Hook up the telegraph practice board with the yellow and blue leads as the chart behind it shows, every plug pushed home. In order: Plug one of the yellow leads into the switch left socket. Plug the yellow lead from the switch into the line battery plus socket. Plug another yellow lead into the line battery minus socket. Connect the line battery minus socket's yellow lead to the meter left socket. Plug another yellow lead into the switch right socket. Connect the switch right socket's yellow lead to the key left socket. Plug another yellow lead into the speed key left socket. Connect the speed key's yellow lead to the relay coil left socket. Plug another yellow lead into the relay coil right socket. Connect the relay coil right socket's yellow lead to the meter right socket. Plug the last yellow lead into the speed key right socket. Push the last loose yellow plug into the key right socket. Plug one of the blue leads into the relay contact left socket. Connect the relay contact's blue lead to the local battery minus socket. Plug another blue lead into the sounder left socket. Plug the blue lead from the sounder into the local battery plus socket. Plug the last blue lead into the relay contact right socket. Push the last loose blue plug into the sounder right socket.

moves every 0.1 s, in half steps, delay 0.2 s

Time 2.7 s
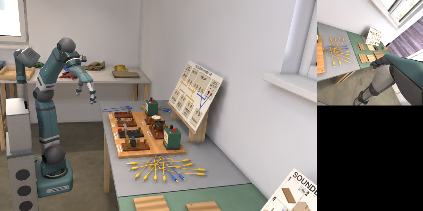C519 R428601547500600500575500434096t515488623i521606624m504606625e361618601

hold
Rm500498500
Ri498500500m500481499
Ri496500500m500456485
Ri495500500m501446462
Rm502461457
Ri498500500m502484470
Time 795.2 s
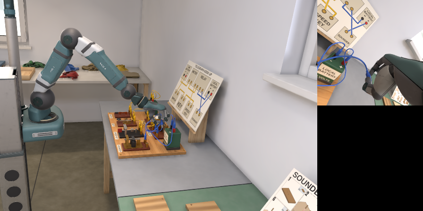C519 R516640579534594497594465495002t519534607i519556608m506545562e404543583

R481502515543524490500
R481508515544524492500
R480514513544524492500t501520487i504483488
R478520514544524492500
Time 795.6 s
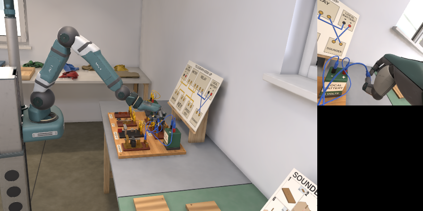C519 R512639583542588520587466465002t519534607i519556608m506545562e401542583

R477530517545522491500
R478538519545522491500
R477550520546520493500
R475562521545518494500
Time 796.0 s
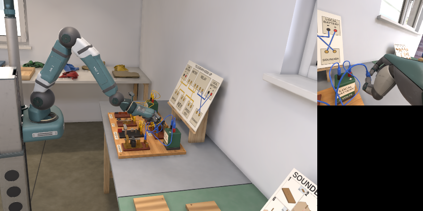C519 R507643587553575540577477440002t519534607i518556608m506545562e402542583

R476570522538514495500
R479572520528508496500
R482564517517504498500
R488548511
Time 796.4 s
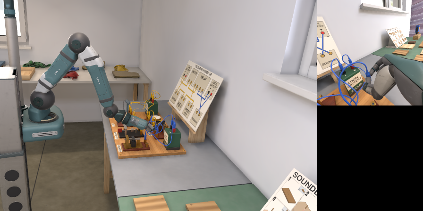C519 R502657592561558553568495427002t519534607i518556608m506545562e413548584

R493534508
R496520505
R497510504
R498504501500500500500
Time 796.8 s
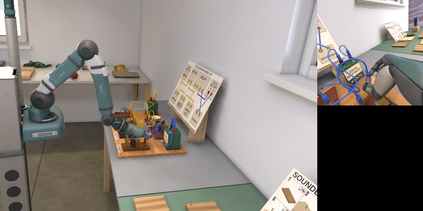C519 R500666595562555556568498426002t519534607i518556608m506545562e422555585

R500502500
hold
hold
R502498504481490508500
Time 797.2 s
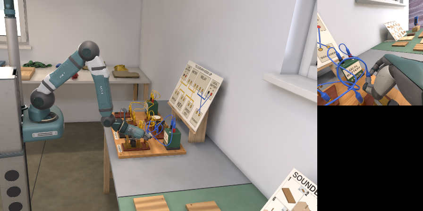C519 R500667595562555556568498426002t519534607i518556608m506545562e424557585

R505498504466482514500
R504498503472484511500
R501500502485492506500
R501500502495496503500
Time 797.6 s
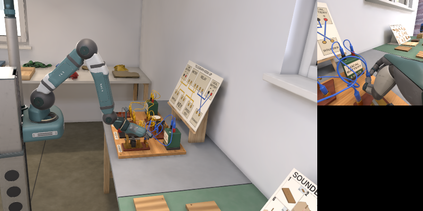C519 R500667595554566551574492433002t519534607i518556608m506545562e421554585

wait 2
R500500500500500500500
hold
R500504500
R500508500
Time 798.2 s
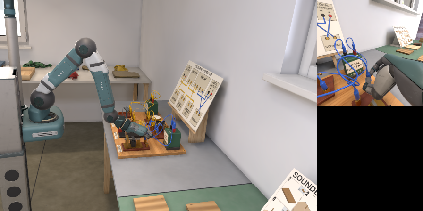C519 R500668595552570550576490435002t519534607i518556608m506545562e420553586

R500510500
R499510498
R499508498
R500506500
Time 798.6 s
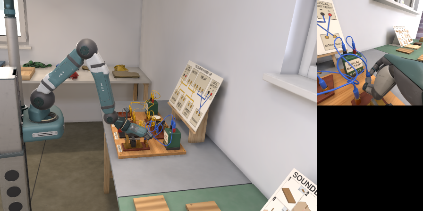C519 R500669595552570550576490435002t519534607i518556608m506545562e421554586

R500506500t500520487
R500506500
R500506500
hold
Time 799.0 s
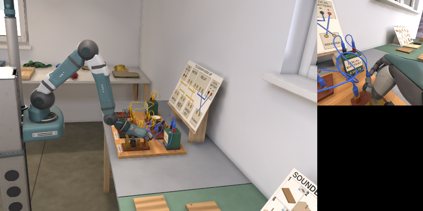C519 R500671595552570550576490435002t519534607i518556608m506545562e422555586

hold
hold
hold
hold
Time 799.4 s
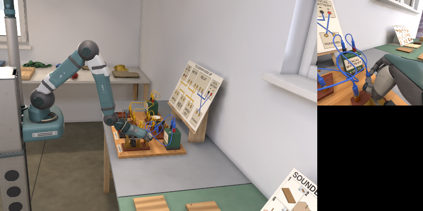C519 R500671595552570550576490435002t519534607i518556608m506545562e423556586

R499502498
R498502496
R497502495
R497502495
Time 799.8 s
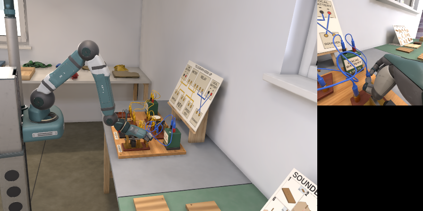C519 R500672595552570550575490435002t519534607i518556608m506545562e423556586

R498504496500500500500
hold
R499506498
hold
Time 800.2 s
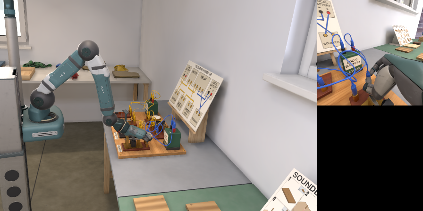C519 R499672594552570549575490435002t518534607i518556608m506545562e423556585

hold
hold
R502502499503502505500
R502504499508504510500
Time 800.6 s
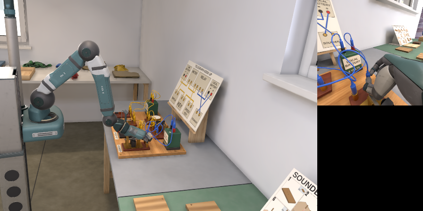C519 R499672594552570549575490435001t518534607i518556608m506545562e423556585

R500504500508504510500
R500504500508504510500
R500504500508504510500
R500504500505504509500
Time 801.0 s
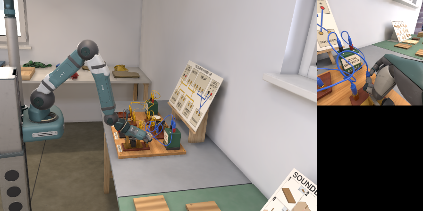C519 R499673594549571551574498432001t517534607i518556608m506545562e422555585

R500506500503502505500
R498506501
R498506501501500502500
hold
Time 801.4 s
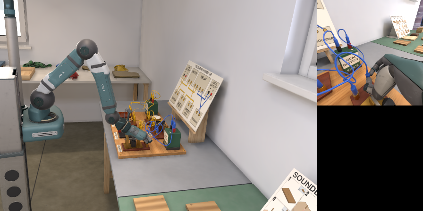C519 R499673594547571552572504431001t517534607i519556608m506545562e422555585

hold
R500502500t501515490i503487492
R500500500t500505497i501495498
Rt500499500i500501500
R498498501501500497500t500496500i499503500
R499492503505502493500t500494502i499505500
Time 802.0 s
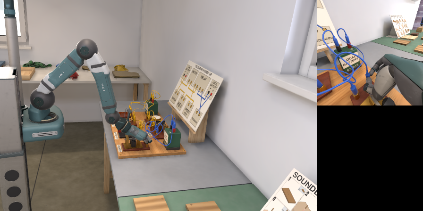C519 R499674594546571552572504430002t517534607i519556608m506545562e421555585

R502486504508506486500t500495500i499507500m500499505
R504484503511506483500t501499499m500499506
R504484503513506482500t501501499i500502500m500500506
R502484504513506482500m500500506
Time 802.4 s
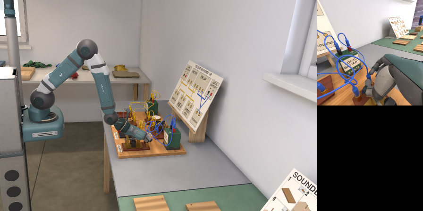C519 R499671595553566554570502429010t517529607i518562608m506544565e422555585

R501486502512506484500t500501500m500500505
R501490502508504489500m500500504
Rm500500502
R500500500500500500500
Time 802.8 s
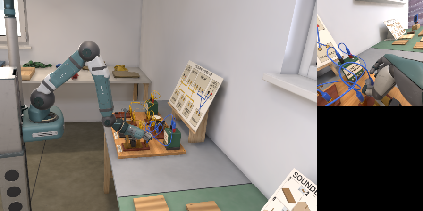C519 R500668595562554557567500426009t517530607i518563608m506544573e424557586

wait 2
Rt500505500i500495500
hold
Ri500495500
Ri500495500
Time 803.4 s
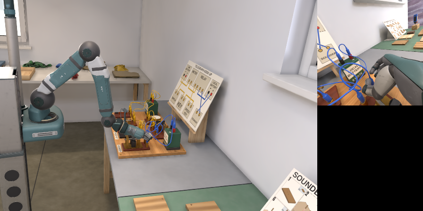C519 R500667595563553557567500426007t517531607i518562608m507544574e424557586

Rt500501500i501495500
Rt500502500i501495500
Rt500503500i500495500
Rt500503500i500495499
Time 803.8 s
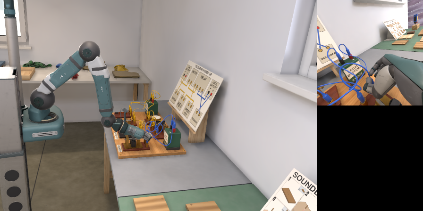C519 R500667595563553557567500426000t517535607i519556608m507544574e424557586

Rt500499499i501495498
Rt501507495i502492495m500500499
Rt502515491i503487491m500500497
Rt503520488i503484487
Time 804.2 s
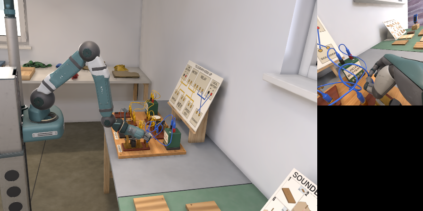C519 R500667595563553557567500426000t517536607i519552609m507544574e424557586

Rm500500497
Rt501514492i502487491m500500497
R499504498t501511494i502490493m500500497
R497506499m500500497
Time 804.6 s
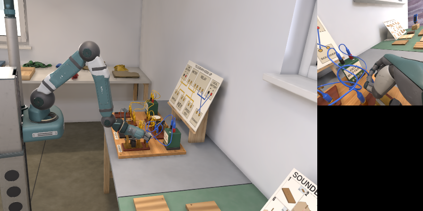C519 R500667596563553557567500426000t518539606i520550607m507544571e424557586

R497510499t501513493i502488492m500500497
R497516499t501516491i503486490m500500497
R498518501t501515491m500500497
R498522501t501512494i502489493m500501498
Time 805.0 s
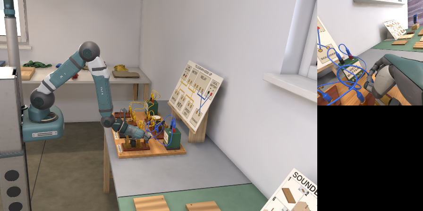C519 R500668595563553557567500426000t518538606i520551608m507544567e424557586

R498522501t501509496i502491495m500500501
R496524500t500506497i501494496m500500503
Rt500503499i501496498m500499504
R496524500m500500504
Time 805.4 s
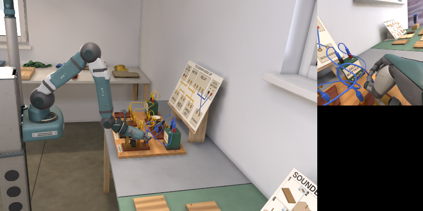C519 R500669595563552557567500426000t518538605i519551607m507544564e426559586

hold
hold
R496514500
R497508499m500500501
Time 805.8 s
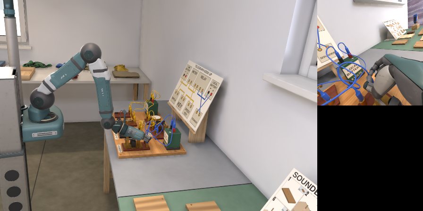C519 R500669595563552557567499426000t519538605i520551607m507544569e426559586

R497502499
R498498501
R498498501m500500501
R498498501
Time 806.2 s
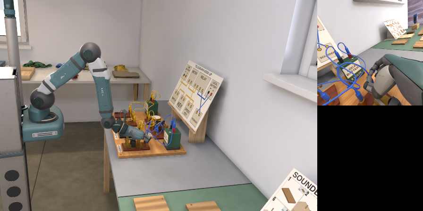C519 R500669595563553557567500426000t519538606i520552608m507544570e425558586

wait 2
Rt499502499i500497498
Rt499496501i499506499m500500502
Rt499490501i498515500
Rt499488501i498517500m499500502
Rt499489501m499500502
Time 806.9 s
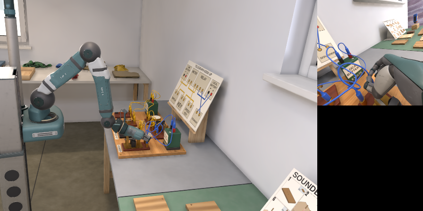C519 R500669595563553557567500426000t518538606i519554608m507544571e425558586

hold
Rt500497499m500500501
hold
hold
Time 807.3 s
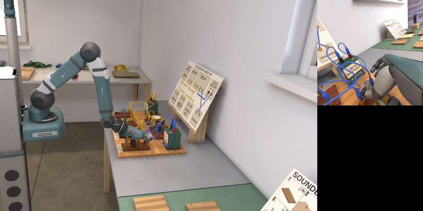C519 R500669595563553557567500426018t517524607i517570608m506544574e425558586

hold
R494492494500502500500
R482478485500504500500
R476454481
R477428483499504503500
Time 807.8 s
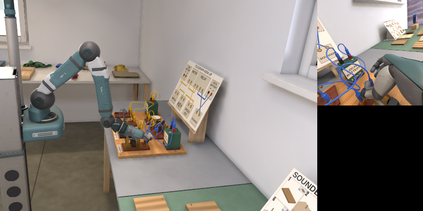C519 R499667594563553556566500425019t517524606i517570608m506544574e424557585

R485408492495500512500
R497394504489494526500
R504400511486490533500
R505418513487488534500
